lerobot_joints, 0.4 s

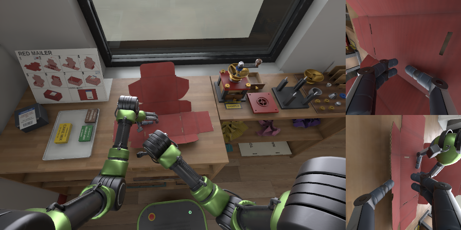R joints -45 -3 116 -2 -109 33, 428 43 79, 68 13 -72, 71 13 69, 35, tips 0 -29 147, 12 24 147, -12 24 147. L joints -10 14 86 -3 -93 -74, 578 53 21, 16 -62 -77, 0 78 -63, 15, tips 0 12 141, 12 -20 146, -12 -20 147. Torso joints 626. Base. Camera 98 -7 819, 54 -6 -84, -10 -99 0
{"right_j1.pos": -44.6, "right_j2.pos": -3.2, "right_j3.pos": 115.9, "right_j4.pos": -2.1, "right_j5.pos": -109.5, "right_j6.pos": 33.2, "right_grip.pos": 28, "right_thumb_x.pos": 0.0, "right_thumb_y.pos": -28.7, "right_thumb_z.pos": 147.0, "right_index_x.pos": 11.5, "right_index_y.pos": 23.6, "right_index_z.pos": 146.6, "right_middle_x.pos": -11.5, "right_middle_y.pos": 23.7, "right_middle_z.pos": 147.0, "left_j1.pos": -10.3, "left_j2.pos": 14.0, "left_j3.pos": 86.0, "left_j4.pos": -2.7, "left_j5.pos": -93.5, "left_j6.pos": -74.3, "left_grip.pos": 12, "left_thumb_x.pos": 0.0, "left_thumb_y.pos": 12.1, "left_thumb_z.pos": 141.4, "left_index_x.pos": 11.5, "left_index_y.pos": -19.6, "left_index_z.pos": 146.3, "left_middle_x.pos": -11.5, "left_middle_y.pos": -19.9, "left_middle_z.pos": 146.6, "t1.pos": 626.4, "forward.pos": 0.0, "left.pos": 0.0, "turn_left.pos": 0.0}

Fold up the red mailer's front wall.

{"right_j1.pos": -39.5, "right_j2.pos": -13.9, "right_j3.pos": 118.7, "right_j4.pos": -6.1, "right_j5.pos": -97.0, "right_j6.pos": 37.6, "right_grip.pos": 37, "right_thumb_x.pos": 0.0, "right_thumb_y.pos": -32.3, "right_thumb_z.pos": 145.7, "right_index_x.pos": 11.5, "right_index_y.pos": 32.2, "right_index_z.pos": 146.6, "right_middle_x.pos": -11.5, "right_middle_y.pos": 31.6, "right_middle_z.pos": 147.0, "left_j1.pos": -10.3, "left_j2.pos": 13.7, "left_j3.pos": 83.6, "left_j4.pos": -2.0, "left_j5.pos": -91.7, "left_j6.pos": -74.3, "left_grip.pos": 45, "left_thumb_x.pos": 0.0, "left_thumb_y.pos": 53.3, "left_thumb_z.pos": 147.8, "left_index_x.pos": 11.5, "left_index_y.pos": -20.4, "left_index_z.pos": 146.7, "left_middle_x.pos": -11.5, "left_middle_y.pos": -20.3, "left_middle_z.pos": 146.7, "t1.pos": 625.3, "forward.pos": -0.1, "left.pos": 0.0, "turn_left.pos": 0.0}
